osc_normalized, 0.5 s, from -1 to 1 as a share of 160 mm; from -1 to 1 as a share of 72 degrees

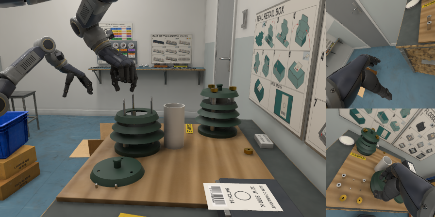R 469 -97 188, 9 5 -99, 53 -85 1, 24, tips 15 18 125, 15 71 126, 6 43 74, -10 41 66, -22 40 59. L 436 274 118, 0 0 -100, -100 0 0, 96, tips 15 12 123, 21 -106 124, 4 -106 125, -13 -107 122, -28 -104 102. Base. Camera 67 -813 321, 60 76 -25, 79 -62 0

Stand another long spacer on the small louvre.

[0.348, 0.363, -0.282, 0.078, -0.137, -0.098, 0.80, 0.003, 0.057, -0.011, 0.005, -0.052, -0.011, 0.002, -0.001, -0.015, 0.000, 0.000, 0.000, 0.004, 0.000, -0.007, 0.000, 0.000, 0.000, 0.000, 0.000, 0.000, -1.00, 0.000, 0.000, 0.000, 0.000, 0.000, 0.000, 0.000, 0.000, 0.000, 0.000, 0.000, 0.000, 0.000, 0.000, 0.000, 0.000, 0.000, 0.000]
